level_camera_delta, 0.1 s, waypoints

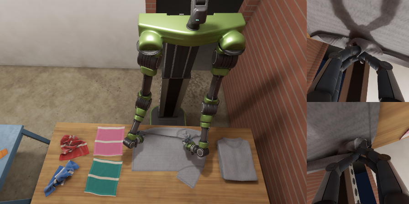R -120 1469 426, -1 76 64, -96 -19 21, 0, tips 0 -6 144, 12 8 146, -12 7 145. L 313 1451 366, 0 74 67, -98 13 -14, 0, tips 0 11 144, 12 -2 146, -12 -2 145. Base. Camera 2293, 0 89 46, 100 0 0

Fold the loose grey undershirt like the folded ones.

R500502497503501500500t500525485i500481491m500482491 L500510490500500500501t500475486i500519489m500518490
